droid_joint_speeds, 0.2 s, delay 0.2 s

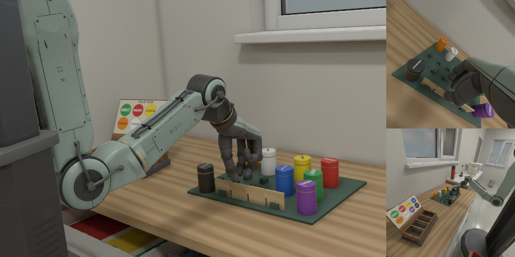R joints 26 -4 119 6 -79 -9, 507 -161 881, 0 0 -100, 96 -27 0, 18, tips 19 38 149, 31 74 150, 8 74 150, -14 49 80. Torso joints 692. Base. Camera -542 -577 1274, 87 44 -23, 43 -90 -8

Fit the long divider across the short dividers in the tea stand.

[0.00, -0.04, -0.14, 0.01, 0.17, -0.02, 0.94, 0.000, 0.008, 0.000, 0.000, -0.010, 0.000, 0.000, -0.008, 0.000, 0.000, 0.000, 0.000, 0.000, 0.000, 0.000, 0.00]
